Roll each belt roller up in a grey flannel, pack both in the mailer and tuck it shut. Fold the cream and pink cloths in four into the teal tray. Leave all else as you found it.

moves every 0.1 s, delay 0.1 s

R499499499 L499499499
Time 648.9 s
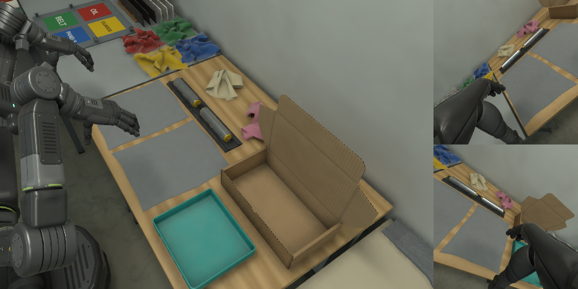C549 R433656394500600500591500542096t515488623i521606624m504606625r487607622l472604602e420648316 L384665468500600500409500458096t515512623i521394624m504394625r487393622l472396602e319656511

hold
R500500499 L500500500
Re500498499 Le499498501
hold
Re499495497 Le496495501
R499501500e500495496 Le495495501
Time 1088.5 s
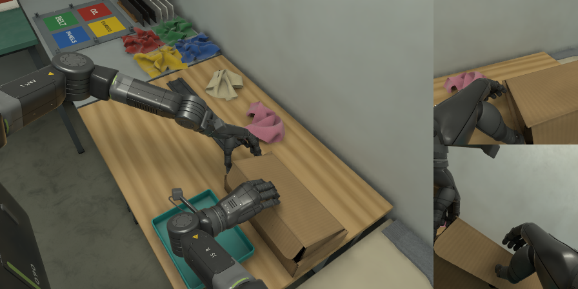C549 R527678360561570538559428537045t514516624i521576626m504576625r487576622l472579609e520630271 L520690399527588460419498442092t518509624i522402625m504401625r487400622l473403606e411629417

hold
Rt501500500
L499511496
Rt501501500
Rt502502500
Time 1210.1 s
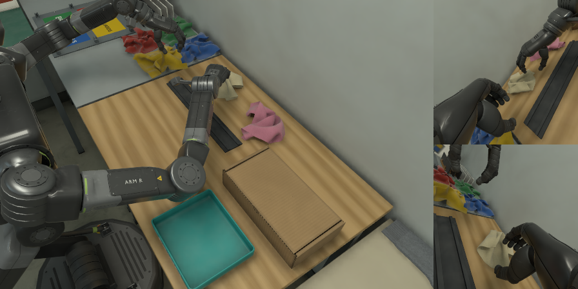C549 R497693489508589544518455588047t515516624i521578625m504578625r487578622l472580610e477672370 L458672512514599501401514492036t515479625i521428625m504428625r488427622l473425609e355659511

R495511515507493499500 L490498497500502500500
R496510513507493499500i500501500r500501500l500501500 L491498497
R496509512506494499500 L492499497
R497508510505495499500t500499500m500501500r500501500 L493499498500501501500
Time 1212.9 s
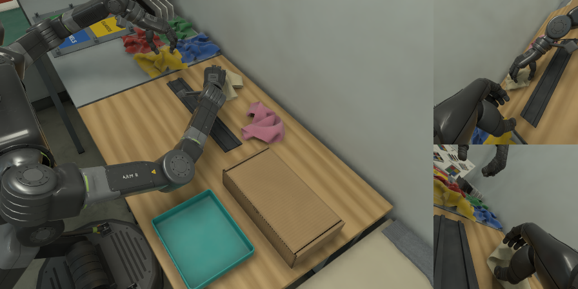C549 R494701500502582557503443582050t515514624i521579625m504579625r487580622l472581610e471676378 L452672511514599501401514495036t515479625i521428625m504428625r488427622l473425609e350658512

hold
hold
hold
hold
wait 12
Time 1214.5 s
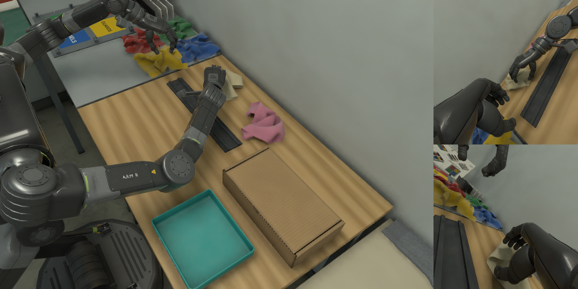C549 R494701500502582557503443582050t515514624i521579625m504579625r487580622l472581610e471676378 L452672511514599501401514495036t515479625i521428625m504428625r488427622l473425609e350658512

hold
hold
hold
hold
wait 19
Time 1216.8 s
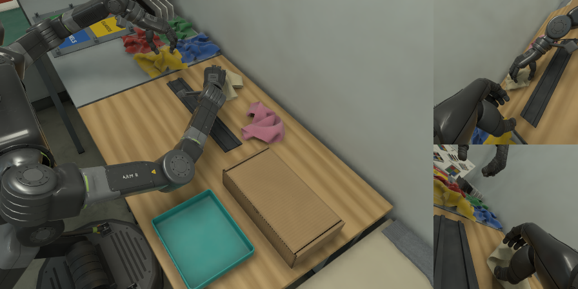C549 R494701500502582557503443582050t515514624i521579625m504579625r487580622l472581610e471676378 L452672511514599501401514495036t515479625i521428625m504428625r488427622l473425609e350658512

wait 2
R499500499
R499501501501501499500
R499501503501502499500
R499501504500502500500
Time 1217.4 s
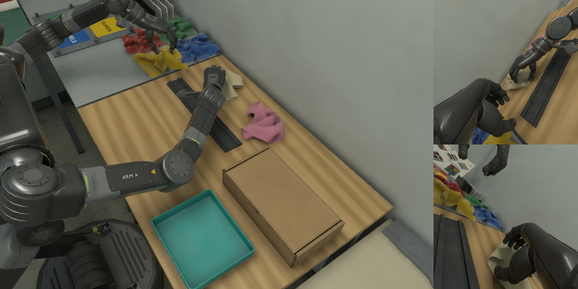C549 R494702501503582558504442582050t515514624i521579625m504579625r487580622l472581610e470676379 L452672511514599501401514495036t515479625i521428625m504428625r488427622l473425609e350658512

R499500505
R499499506500501500500
R500499507e497493510
R500499508e496491512
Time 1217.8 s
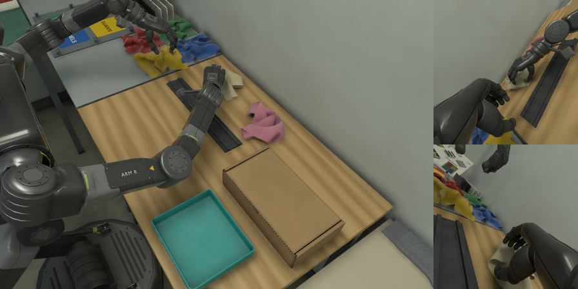C549 R494703504504582557505443582050t515514624i521579625m504579625r487580622l472581610e469675382 L452672511514599501401514495036t515479625i521428625m504428625r488427622l473425609e350658512

R500498507e495492512
R499497506m500499500e495494511
R499498505e495494510
R500498505t500501500m500500501r500498500l500499500e495494510
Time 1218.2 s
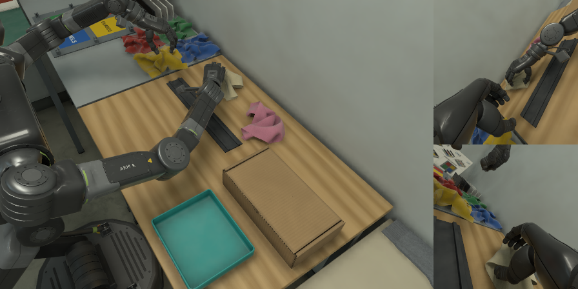C549 R494703507504582557505443582049t515514624i521579625m504579625r487580622l472581610e467672387 L452672511514599501401514495036t515479625i521428625m504428625r488427622l473425609e350658512

R500498504m500499500r500499500e495494509
R499499502e496496507
R499498500e498497504
R499498499
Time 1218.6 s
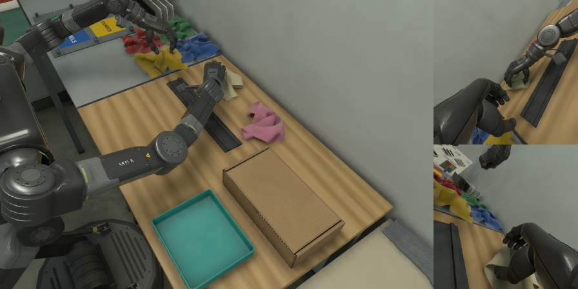C549 R494702509504582557505443582048t515515624i521579625m504578625r487579622l472581610e466670389 L452672511514599501401514495036t515479625i521428625m504428625r488427622l473425609e350658512

hold
hold
hold
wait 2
R499497498
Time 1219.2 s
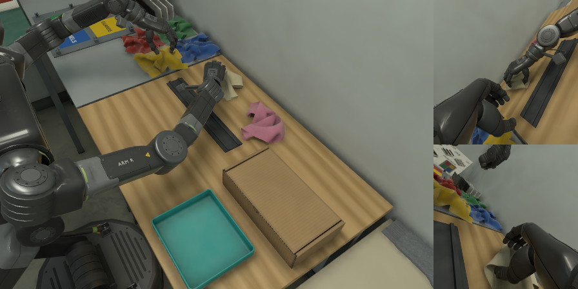C549 R494702509504582557505442582048t515515624i521579625m504578625r487579622l472581610e466670389 L452672511514599501401514495036t515479625i521428625m504428625r488427622l473425609e350658512

hold
hold
hold
hold
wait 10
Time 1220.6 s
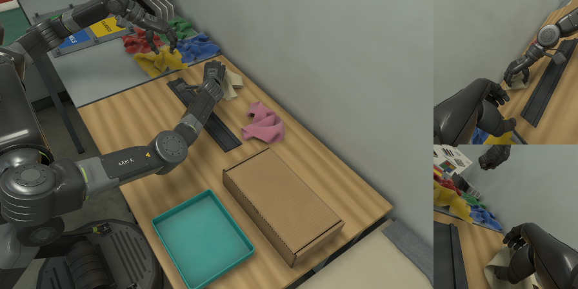C549 R494702509504582557505442582048t515515624i521579625m504578625r487579622l472581610e466670389 L452672511514599501401514495036t515479625i521428625m504428625r488427622l473425609e350658512

hold
hold
hold
hold
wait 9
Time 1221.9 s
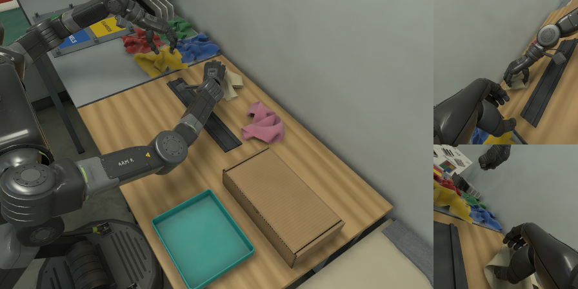C549 R494702509504582557505442582048t515515624i521579625m504578625r487579622l472581610e466670389 L452672511514599501401514495036t515479625i521428625m504428625r488427622l473425609e350658512

hold
hold
hold
hold
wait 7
